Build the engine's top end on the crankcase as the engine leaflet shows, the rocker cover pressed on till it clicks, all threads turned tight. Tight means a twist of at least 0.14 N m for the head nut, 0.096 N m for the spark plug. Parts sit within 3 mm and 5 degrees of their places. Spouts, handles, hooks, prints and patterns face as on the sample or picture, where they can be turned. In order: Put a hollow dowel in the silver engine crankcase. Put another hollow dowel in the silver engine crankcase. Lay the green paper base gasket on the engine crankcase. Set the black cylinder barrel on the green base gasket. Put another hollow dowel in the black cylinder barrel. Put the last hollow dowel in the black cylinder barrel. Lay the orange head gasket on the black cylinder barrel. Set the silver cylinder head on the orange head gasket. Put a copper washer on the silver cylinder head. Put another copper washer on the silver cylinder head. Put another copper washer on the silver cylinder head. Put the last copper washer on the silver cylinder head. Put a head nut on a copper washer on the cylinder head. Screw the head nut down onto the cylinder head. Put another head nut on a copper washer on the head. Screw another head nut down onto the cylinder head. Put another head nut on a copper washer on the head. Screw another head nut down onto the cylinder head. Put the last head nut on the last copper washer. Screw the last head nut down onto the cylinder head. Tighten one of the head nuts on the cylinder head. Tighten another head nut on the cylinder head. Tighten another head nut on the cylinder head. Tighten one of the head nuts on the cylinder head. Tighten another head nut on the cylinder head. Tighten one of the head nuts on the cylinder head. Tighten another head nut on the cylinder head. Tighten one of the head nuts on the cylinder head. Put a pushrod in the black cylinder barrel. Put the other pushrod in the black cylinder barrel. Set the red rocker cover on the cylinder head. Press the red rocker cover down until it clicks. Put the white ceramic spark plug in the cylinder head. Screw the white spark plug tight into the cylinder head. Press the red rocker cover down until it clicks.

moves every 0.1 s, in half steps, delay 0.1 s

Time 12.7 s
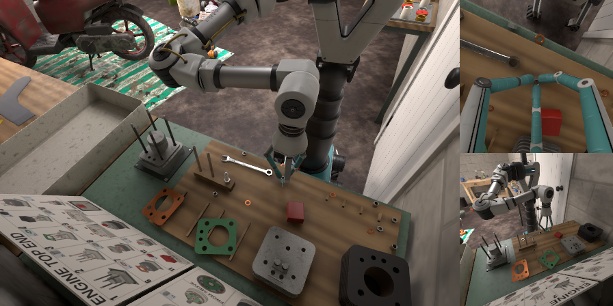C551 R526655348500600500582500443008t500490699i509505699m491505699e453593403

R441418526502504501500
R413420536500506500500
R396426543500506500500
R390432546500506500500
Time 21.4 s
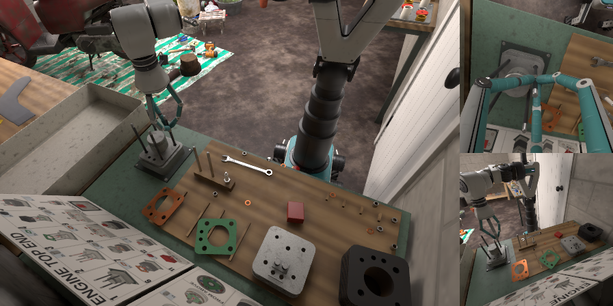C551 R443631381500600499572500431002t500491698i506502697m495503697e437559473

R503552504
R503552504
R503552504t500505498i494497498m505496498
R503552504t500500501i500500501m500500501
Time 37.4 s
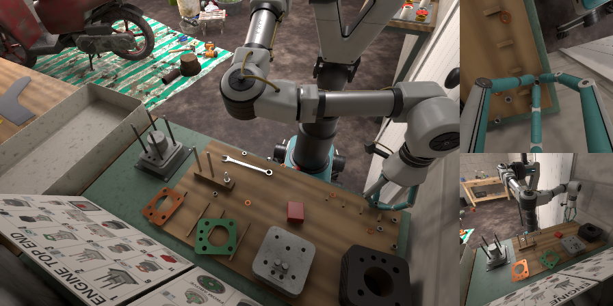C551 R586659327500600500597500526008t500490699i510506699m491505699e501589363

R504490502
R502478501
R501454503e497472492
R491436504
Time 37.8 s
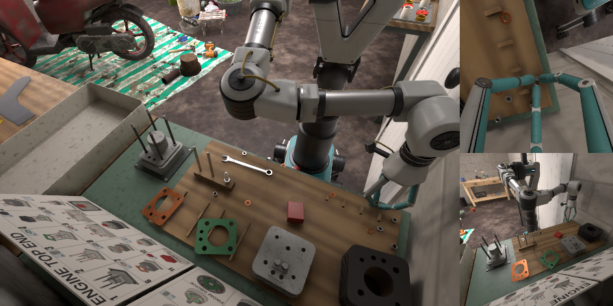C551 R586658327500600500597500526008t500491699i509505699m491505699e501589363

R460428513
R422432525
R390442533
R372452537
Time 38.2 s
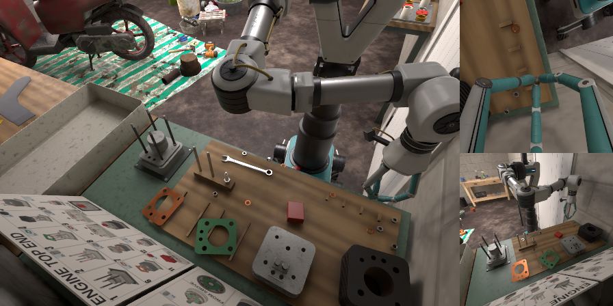C551 R580648329500600500597500526008t500491699i509505699m491505699e495583363

R369458540
R367460539
R369460540
R366460541
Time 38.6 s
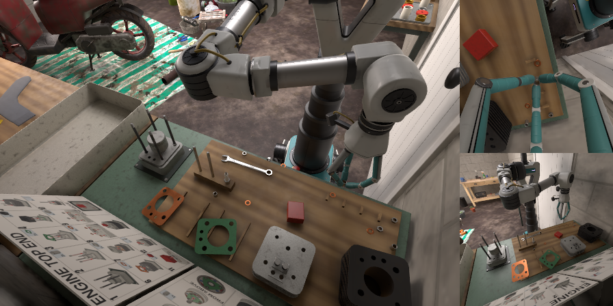C551 R559641335501600499597500526008t500491699i509505699m491505699e476580373

R368460541
R368460541e402466598
R369460540
R369460540
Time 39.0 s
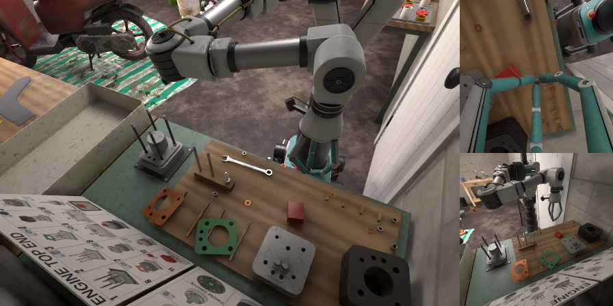C551 R537635341501600499597500526008t500491699i509505699m491505699e459575387

R367460539
R366462541
R366460541501498503500
R368460541
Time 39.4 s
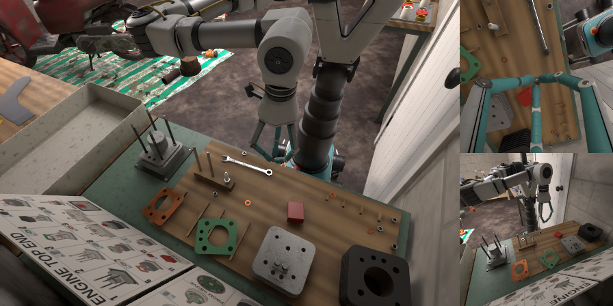C551 R515628347501600500597500526008t500491699i509505699m491505699e445570406

R369460540
R369460540
R369460540502500501500
R367460539e476470611
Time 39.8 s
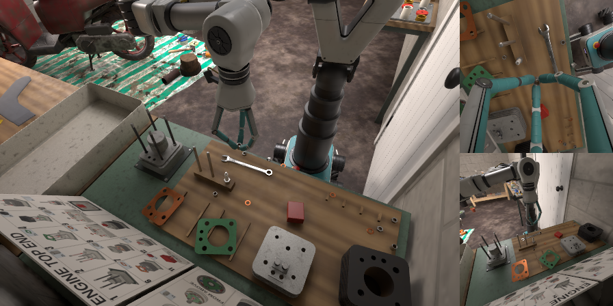C551 R493623354500600500596500527008t500491699i509505699m491505699e437566425

R369460540
R367460539
R368460541
R366458541
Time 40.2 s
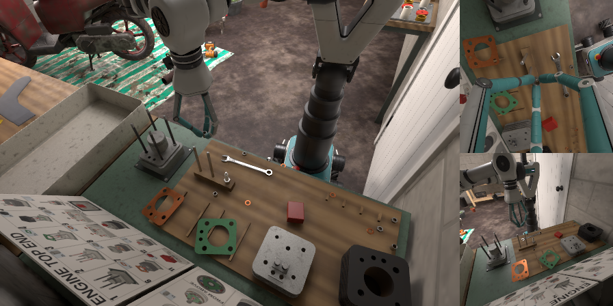C551 R471616360500600500596500527008t500491699i509505699m491505699e434562442

R368458541
R368460541
R368460541
R368462541
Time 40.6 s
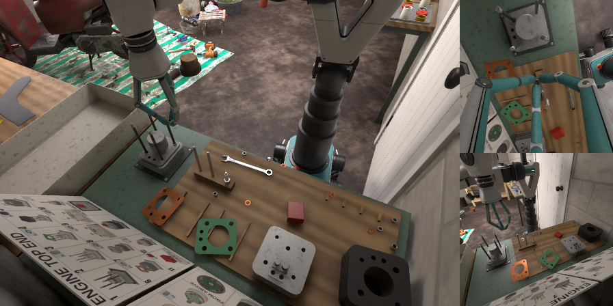C551 R449610367501600500596499527008t500491699i509505699m491505699e434560454

R370468538
R379480536
R411504528
R448524518
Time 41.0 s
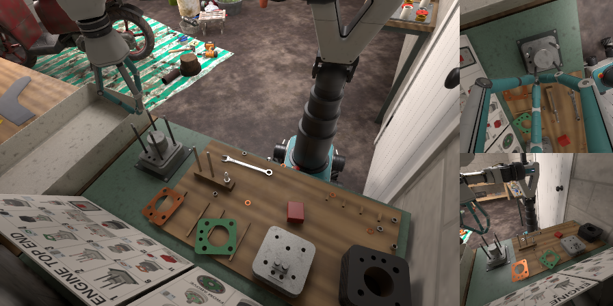C551 R427605373501600500596499527008t500491699i509505699m491505699e434559461

R480524508
R496514503
hold
R504500502
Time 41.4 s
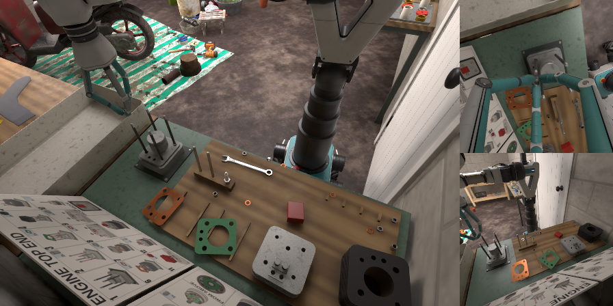C551 R420609375500600500596500527008t500491699i509505699m491505699e435559463

hold
hold
R502510501t500509497i488493495m513494495
R502522501498498499500i487492495m514493494
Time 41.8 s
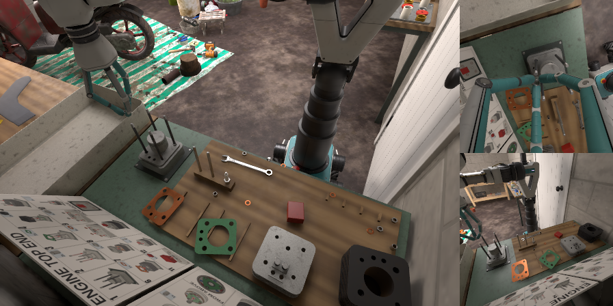C551 R420609375500600500596500527008t500491699i509505699m491505699e435559463

R500534500
R500536500499500497500t500509497
R501526498499500497500
R501516498
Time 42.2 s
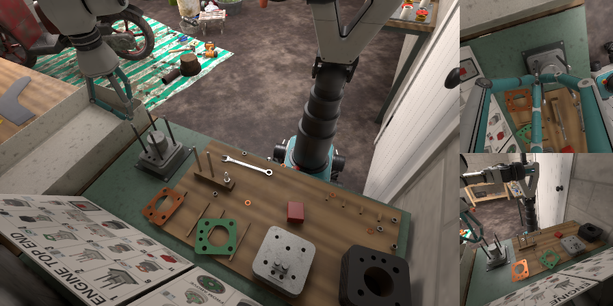C551 R420614375501600500596499527007t500491699i509505699m492505699e435560464

R503506499
R504502500
R505500503
R505500503
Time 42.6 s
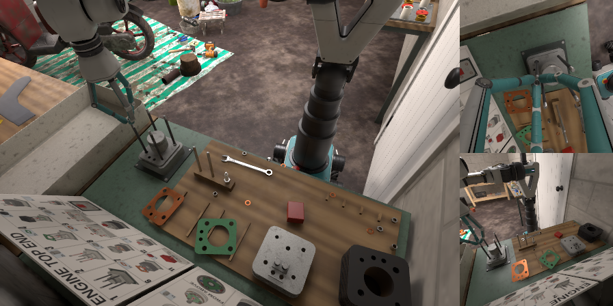C551 R420616375502600500596499527007t500491699i509505699m492505699e435560464

R503500504
R501502503
hold
R502504501
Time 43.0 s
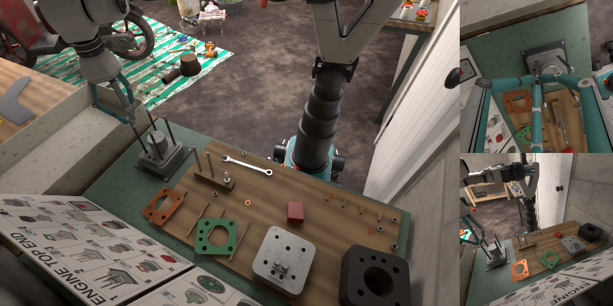C551 R420617375501600500596499527007t500491699i509505699m492505699e435560465

R504512500
R504526500i486493495m512492495
R504540500499500502500
R504548502
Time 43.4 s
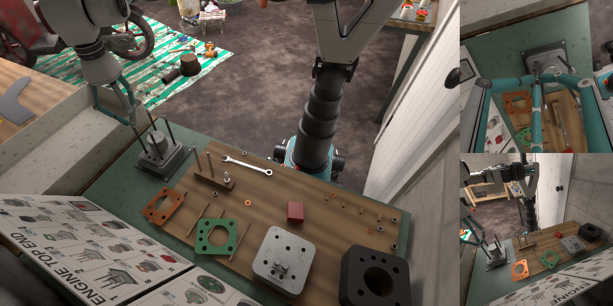C551 R420619375502600500596499527007t500491699i509505699m492505699e435560465

R504548502501500503500
R504544502t500507497i490494496m510495496
R504530500t500502499i497498499m504498499
Rt500499500i501500500m500501500
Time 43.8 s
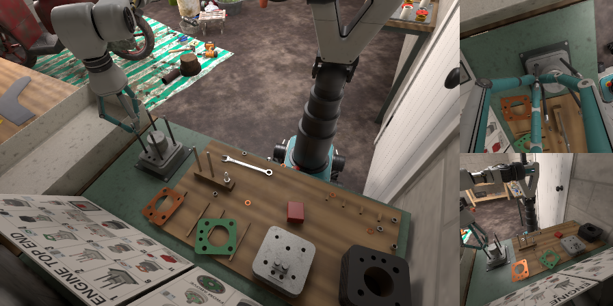C551 R420627375501600500596500527007t500491699i509505699m491504699e435561466

Rt500499500i501501500m499501500
Rt500498500i501501500m498501500
Ri501501500
R504496502
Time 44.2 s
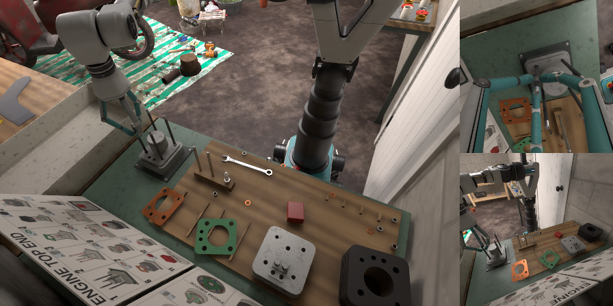C551 R420629375500600500596500527012t500488699i511507699m489506699e435561466

R504486502t500499500
R504478502t500499500i501500500m499501500
R502478501t500498500
hold
hold
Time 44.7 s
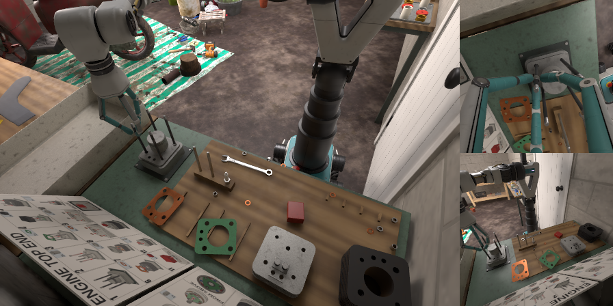C551 R421627375500600500596500527014t500487699i512507699m488507699e435561466

hold
Rt500500501
hold
Rt500504500i496498500m504498500
Rt500505500
Rt500505500
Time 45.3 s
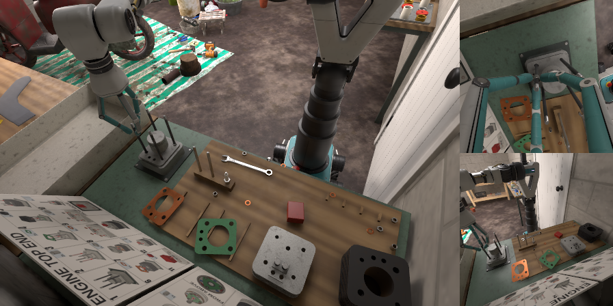C551 R420626375500600500596500527014t500487700i511506699m488506699e435561466

Rt500504500i496498500m504498500
Rt500505500i496498500
Rt500501500i500499500m500500501
Rt500504498i495497498m505497498
Rt500508496i490494495m510494495
Rt500511495i486492493m514492493
hold
Ri487493494
hold
R504500502
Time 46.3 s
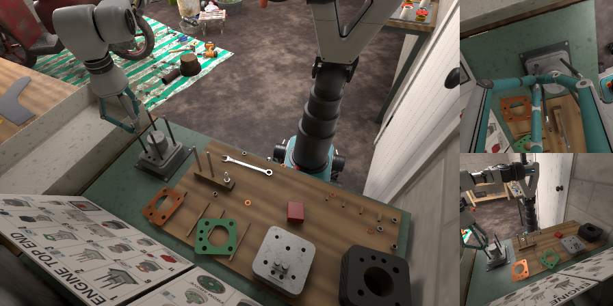C551 R420627375500600500596500527003t500493699i507504699m493504699e435561466

R504508502
R504516502
R504526502
R504534502
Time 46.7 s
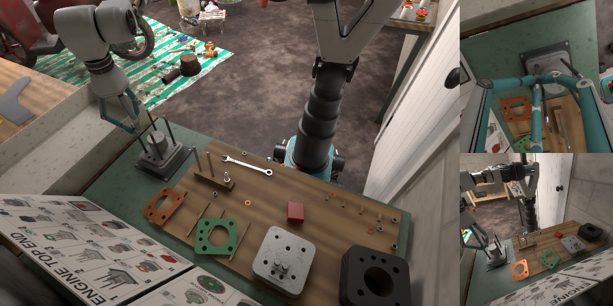C551 R420627375500600500596500527002t500493698i507504698m493504698e435561466

R502542501
R502550501
R502554501
R502554501
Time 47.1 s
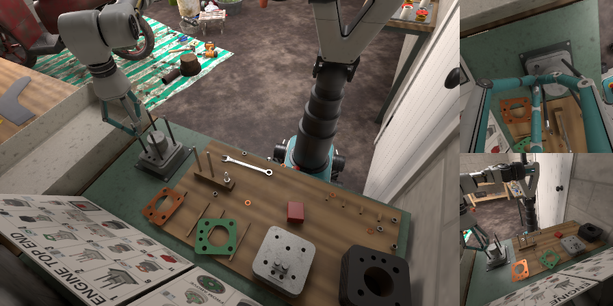C551 R420630375500600499596500527002t500492698i507504697m494503697e435561466

R502554501
R502554501
R504554502
R504552502t500505499i494496499m506497499
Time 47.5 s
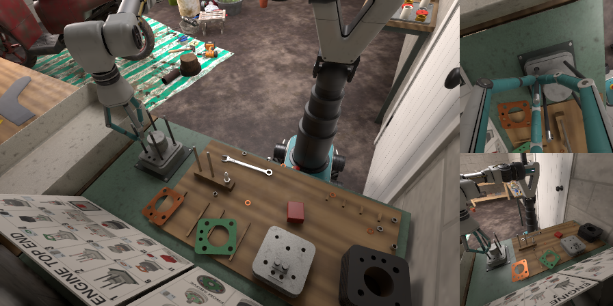C551 R420635375500600499596500527002t500493698i507504697m494503697e435562466

R503552504t500499500i499500500m500500501
R502544501i501500500m499500500
Rt500499499i501501499m499500499
R504508502t500498500i501500499m499500499
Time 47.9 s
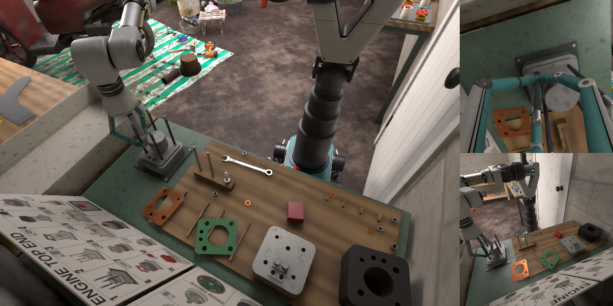C551 R420643375500600500596499527006t500491698i509505698m492504698e435563466

hold
hold
hold
R504492502
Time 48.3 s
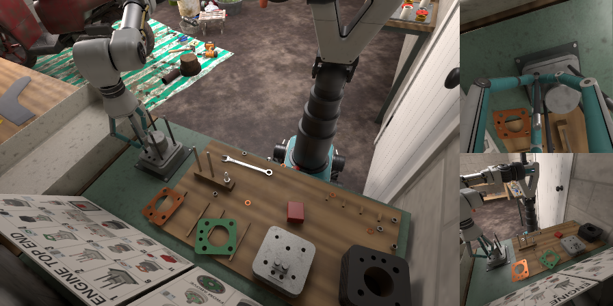C551 R420643375500600500596500527008t500489698i509505697m491504697e435563466

R504488502t500500501i502502502m496503502
Rt500502501i501501502
R502490501t500503501i500500502
R502494501t500505500i498498501
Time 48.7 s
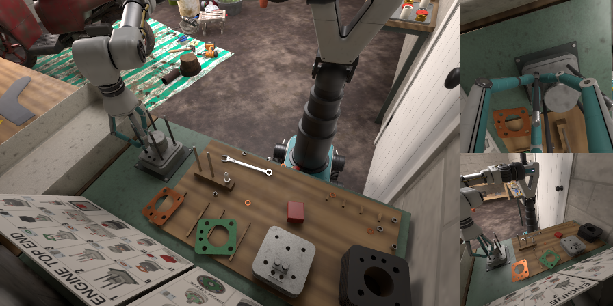C551 R421642375500600500596500527012t500490700i511506699m488507699e435563466

Rt500501500i497498501
Ri496498500
Ri495498500
Rt500502499i498499499
Rt500507498i494496497m506497498
Ri494496497
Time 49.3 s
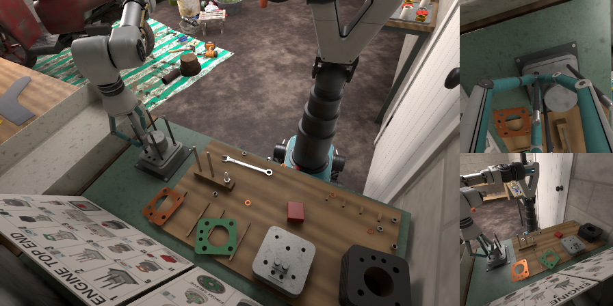C551 R420642375500600500596500527009t500491700i508504700m488507699e435563466

hold
Rt500506498i493496497m503498499
R504498500t500507497i492495496m504497498
R504504500t500508497i490494496m505497498
R504512500i490493496m506496498
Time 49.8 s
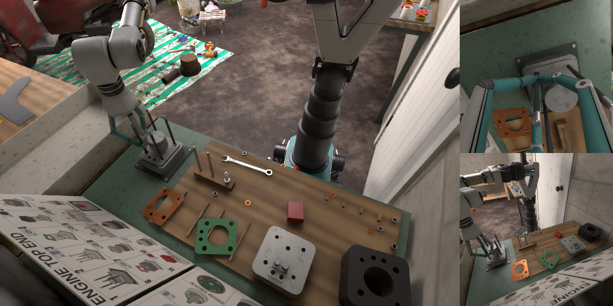C551 R420642375500600500596500527004t500493699i507504699m492505698e435563466

R504520500t500509497i489492495m507496498
R504528500t500510496i487492494m508495497
R504534500500500500500t500511496i486492494m509495497
R504536500i486495495
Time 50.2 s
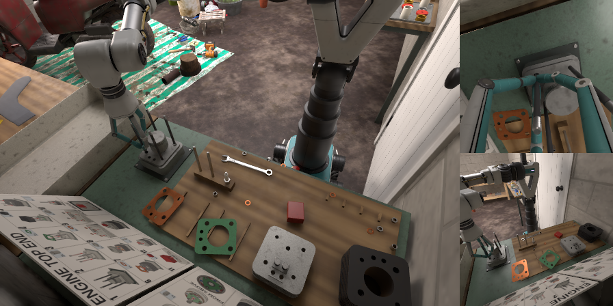C551 R420644375500600500596500527002t500494699i507502698m492505698e435563466

R504542500e498502495
R504550500
R504550500
R506548501
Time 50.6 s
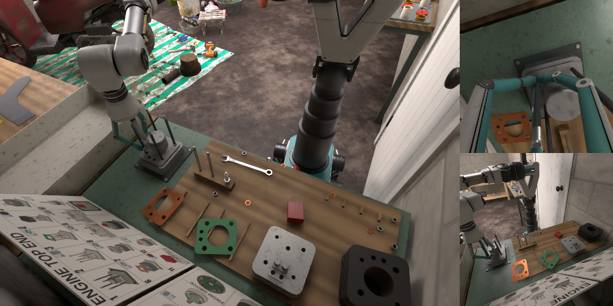C551 R420647375499600500596501527002t500494698i507502698m492504697e435563465

R506540501
hold
hold
hold
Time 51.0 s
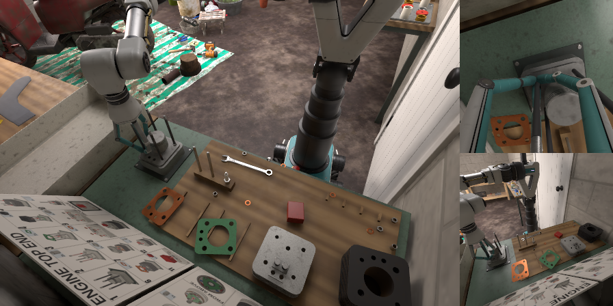C551 R420649375499600499596501527002t500494698i507502697m493504697e435564465

R504524500t500519492i475487489m520488491
R504514500t500532484i460479477m535480479
R504506500t500537480i454475471m542476473
R506500501t500528487i464480480m533481482
R506498501t500509497i487493495m512493495
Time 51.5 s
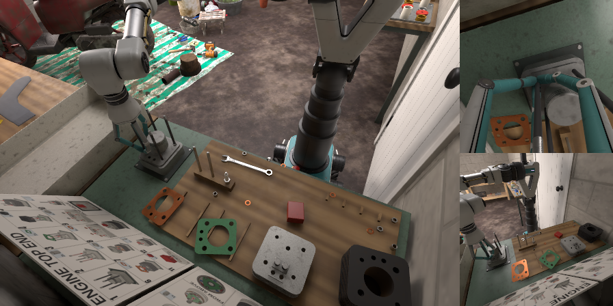C551 R420649375500600500596500527000t500495697i507503697m493504697e435564465

Rt500499500i501500500m499500500
Rt500498500i501501500m499501500
Rt500498500i502502500m499502500
Rt500498500i501502500m498502500
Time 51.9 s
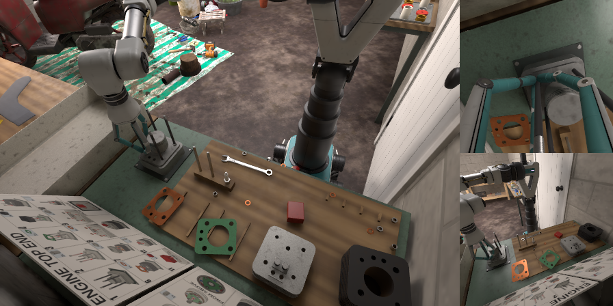C551 R420649375500600500596500527005t500493698i509503698m491504697e435564465

Rt500493500i503504500m495504500
Rt500491501i505505501m495504502
Rt500492501
Rt500497501
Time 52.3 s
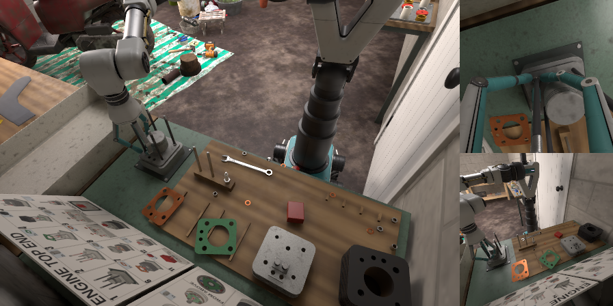C551 R420649375500600500596500527019t500484699i513507698m486508698e435563465

R502496501
R502488501
R504480502
R504474502
R504474502m499500500
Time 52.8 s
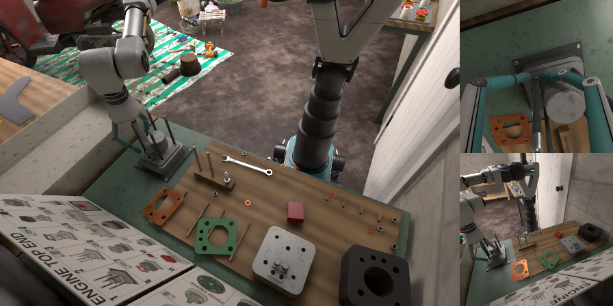C551 R420648375500600500596500527022t500483699i515508699m485509699e435563465

R502480501
hold
hold
hold
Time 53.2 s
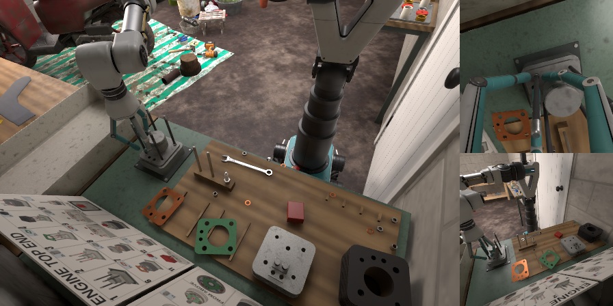C551 R420645375500600500596500527022t500483699i515508699m485509699e435563466

hold
R502478501
R502456501
R504418502
R504390502
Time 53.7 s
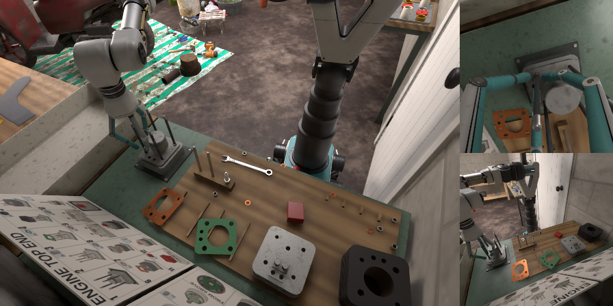C551 R420643375500600500596500527022t500483699i515508699m485509699e435562466

R504366502
R506362501500502500500
R515378488502512501500
R527408474502524501500t500496500i503502500m497502500
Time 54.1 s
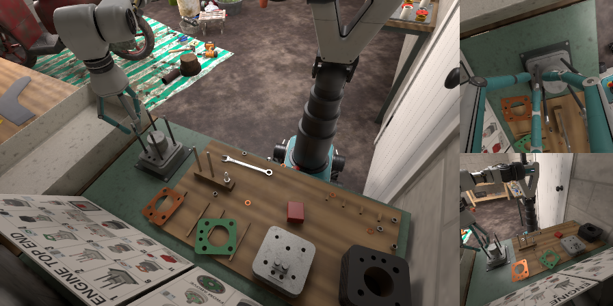C551 R420624375500600499596500527022t500483699i515508699m485509699e435560466

R540450458502536501500t500491500i508505500m492505500
R547486450502544501500t500486500i512507500m488507500e495500450
R549508445501548503500t500484500i515509500m486508500
R550516443501548503500t500483500i515509500m485509500
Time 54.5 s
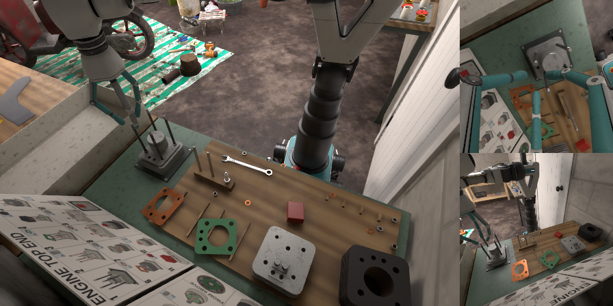C551 R425613369499600500599501510040t500473699i522513699m477513699e434560459

R552520444501550503500t500483500i515509500m485509500
R552522444499550502500t500483500i515509500m484509500
R552524444499550502500t500483500i516509500m485509500
R551526445499550502500t500483500i516509500m485509500
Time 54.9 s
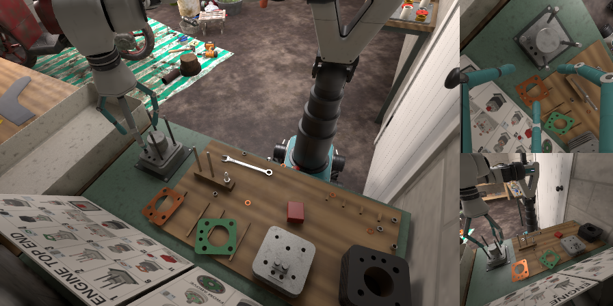C551 R433616360498600501598502483084t500451700i541524699m458524699e434561449

R551528445501550503500t500485500i514508500m486508500
R551528445501550503500m491505500
R550530447498550504500
R548530446498550504500
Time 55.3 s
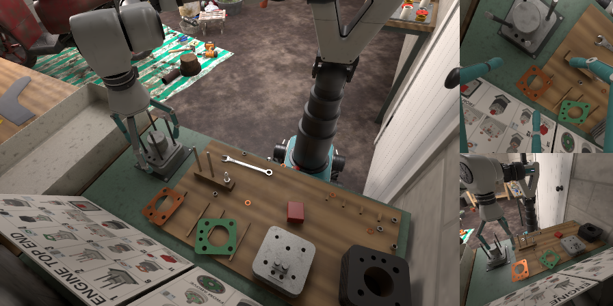C551 R441621351497600502590503456124t500431700i559534699m441534699e435564439

R549532449498550504500
R547534448498550504500
R547538450498550504500
R547538450498550504500e515514445
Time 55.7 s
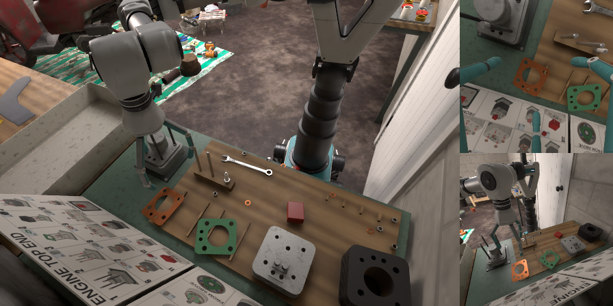C551 R448627342496600503574505433126t500431700i560535699m440535699e436567430

R546540452498548504500e517516446
R546540452498548504500
R544542451498550504500
R546544452498550504500
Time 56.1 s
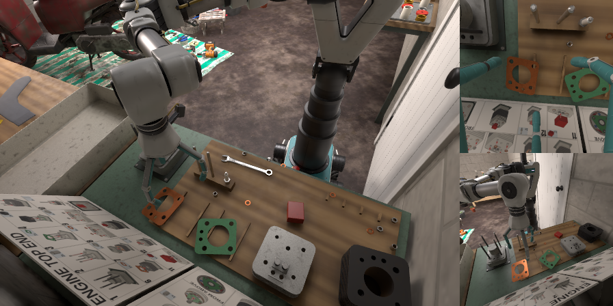C551 R455634333495600504552506415126t500431700i560535699m440535699e439569420

R546544452498550504500
R546544452495550504500
R545544453495550504500
R545544453495548504500
